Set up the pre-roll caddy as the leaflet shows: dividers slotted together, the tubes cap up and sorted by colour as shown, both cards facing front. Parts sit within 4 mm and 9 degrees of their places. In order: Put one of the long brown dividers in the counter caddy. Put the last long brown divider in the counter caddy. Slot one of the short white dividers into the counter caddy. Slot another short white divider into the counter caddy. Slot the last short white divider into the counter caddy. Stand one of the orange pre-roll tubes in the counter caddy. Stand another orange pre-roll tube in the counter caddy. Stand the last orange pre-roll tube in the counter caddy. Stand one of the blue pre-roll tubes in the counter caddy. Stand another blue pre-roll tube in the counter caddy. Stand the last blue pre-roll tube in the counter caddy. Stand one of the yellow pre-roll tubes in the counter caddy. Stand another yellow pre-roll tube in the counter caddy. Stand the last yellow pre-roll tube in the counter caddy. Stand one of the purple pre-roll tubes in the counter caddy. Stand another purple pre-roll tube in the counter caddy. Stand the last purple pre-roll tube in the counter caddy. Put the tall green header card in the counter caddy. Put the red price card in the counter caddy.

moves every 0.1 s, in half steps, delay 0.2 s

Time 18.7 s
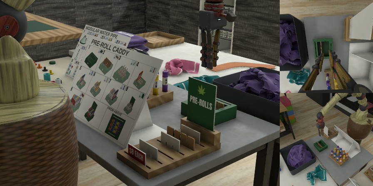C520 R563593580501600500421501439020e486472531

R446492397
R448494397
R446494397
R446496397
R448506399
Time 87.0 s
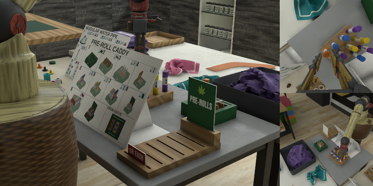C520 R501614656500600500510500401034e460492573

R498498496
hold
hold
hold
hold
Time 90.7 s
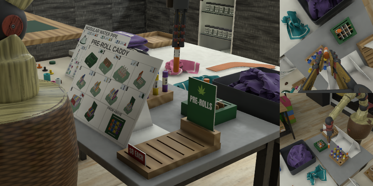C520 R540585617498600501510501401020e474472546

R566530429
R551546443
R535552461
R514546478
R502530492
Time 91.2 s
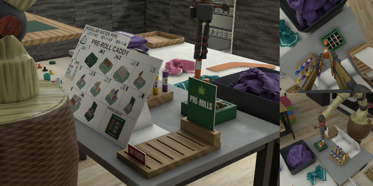C520 R557592599498600500510500401020e484476540

R496514498
R496504498
R498500496
hold
hold
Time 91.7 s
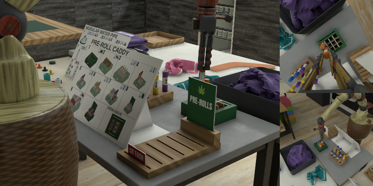C520 R559600597498600500510500401020e487480540

hold
hold
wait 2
R498500500
R496504502498500498500
R496512502
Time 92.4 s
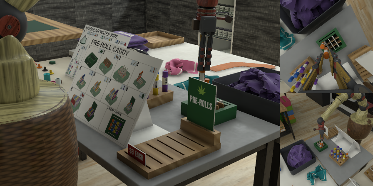C520 R559601597498600500510500401020e487480540

R496518500
R496530496
R496538496
R496542496
R498536496
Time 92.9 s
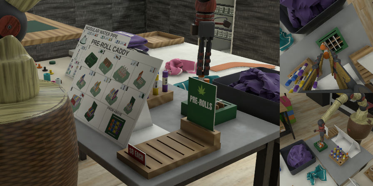C520 R559605597499600498510499401020e487483542

R498528496
R498518498
R498506498
hold
hold
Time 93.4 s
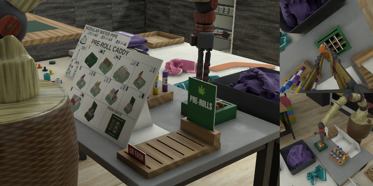C520 R559615597499600499510499401020e490487544

R498498496500500500515
R498498496500500500507
hold
hold
hold
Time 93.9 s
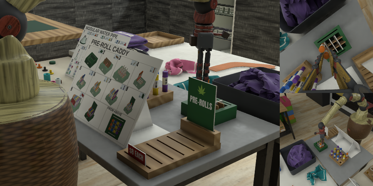C520 R558615597499600499510499401024e489487544

hold
hold
hold
R500482498
R498468500500500500507
R490452504
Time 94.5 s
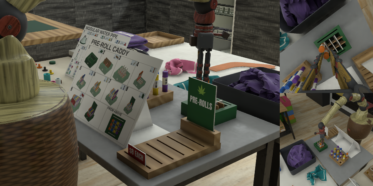C520 R558615597499600499510499401027e489487544

R474446507
R447450523
R425462536
R409480544
R407488546
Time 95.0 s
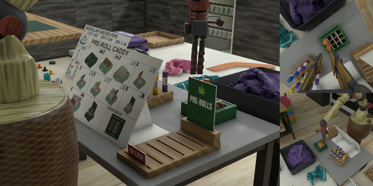C520 R551604601500600499510499401032e484480543

R407492544
R409492544502500500500
R407494544
R405494544
R405494546
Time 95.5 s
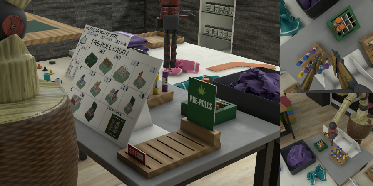C520 R527602614500600499510499401034e471473548

R407494546
R407494544
R407494544
R407500544
R409508542
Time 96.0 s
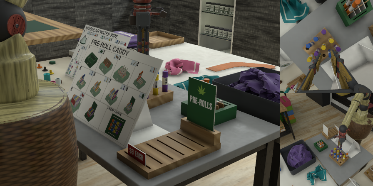C520 R502601626501600499510499401034e458470553

R421522536
R439532529
R468534513
R490526502
R498516496
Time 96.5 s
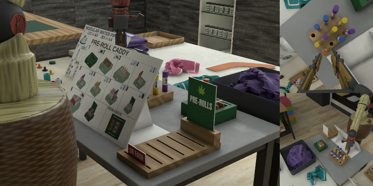C520 R482607636500600499510499401034e449472560

R500506498
R498498498502500500500
R498496498
hold
hold
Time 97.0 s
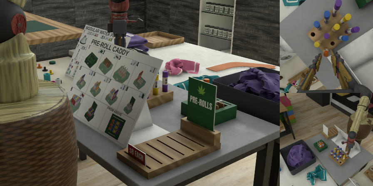C520 R482611637500600500510500401034e449475562

R498506498
R498514500
R496518500
R498514500502500500481
R498510496
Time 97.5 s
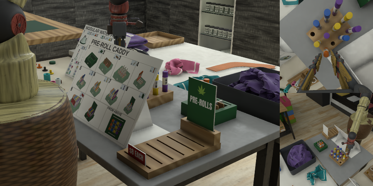C520 R481613637500600499510499401034e449476563

R500504494
R500500496
hold
hold
hold
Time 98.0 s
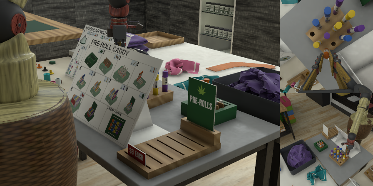C520 R481616637500600500510500401021e450477563

R498496498500500500493
R498494496500500500504
R498484496
R498468496
R500444498
R500428498
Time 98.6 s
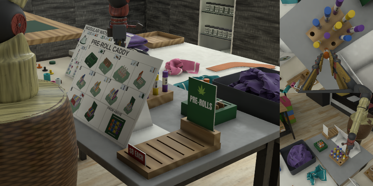C520 R481615637500600500510500401020e450477563

R500432498
R498448498
R498466498
R500480498
R500490498
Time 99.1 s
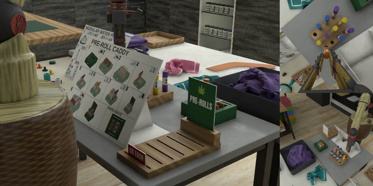C520 R481601637500600500510500401020e447470558

Re504498512
R498494496
hold
hold
R500484496
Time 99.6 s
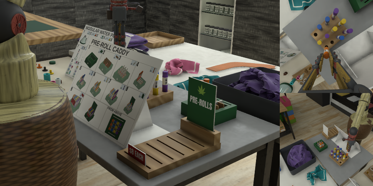C520 R482598637500600500510500401020e447468558

R502468494
R516444486
R533430477
R555434463
R573456450
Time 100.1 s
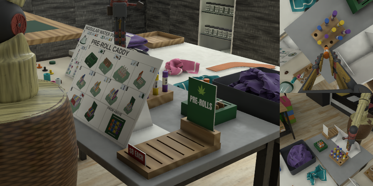C520 R483593636500600500510500401020e447465555

R585478444
R589492442
R587498442
R585500442500500500500
R585500442
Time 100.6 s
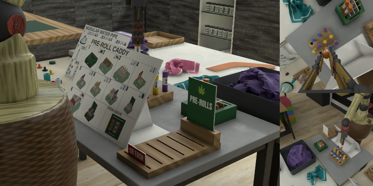C520 R502583624499600500510500401020e454461546

R587500440
R589500440
R589500442
R587502442
R585506442
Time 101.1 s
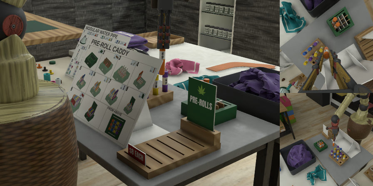C520 R526584609498600500510501401020e465463541

R583518444500500500500
R577532448
R559550459
R537558475
R514550486
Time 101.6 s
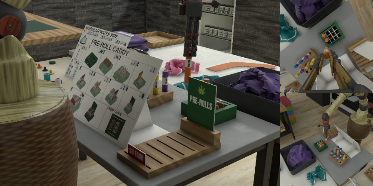C520 R548589595497600500510501401020e478469536

R500532496
R496514498
R496506496
hold
hold
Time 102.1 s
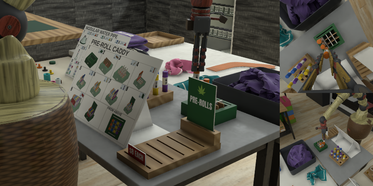C520 R553600592498600500510500401020e483475537

R500496498
hold
hold
R498496498
hold
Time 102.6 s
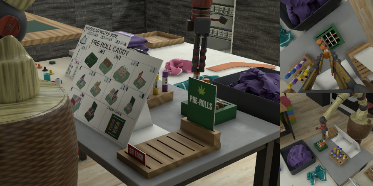C520 R554601592498600500510500401020e484475537

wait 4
R498498498
R498502500
R498508500
R498516498
R496528496
R496538496
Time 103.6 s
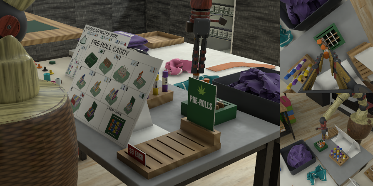C520 R553603593498600500510500401020e484476538

R496542496
R496538498
R496528498
R498518496
R498506496
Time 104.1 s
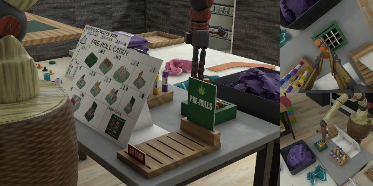C520 R553613593498600500510500401020e486481540

hold
hold
R498498498500500500514
R500498498500500500507
hold
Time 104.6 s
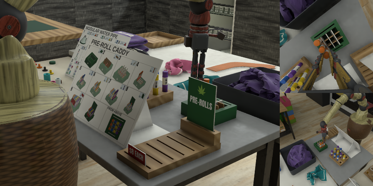C520 R553615593498600500510500401020e487482541

hold
hold
R498496496
hold
hold
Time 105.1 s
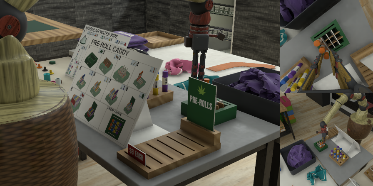C520 R553615593498600500510500401027e487483541

hold
hold
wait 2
R498482498
R498466500500502500507
R490448510500508500500
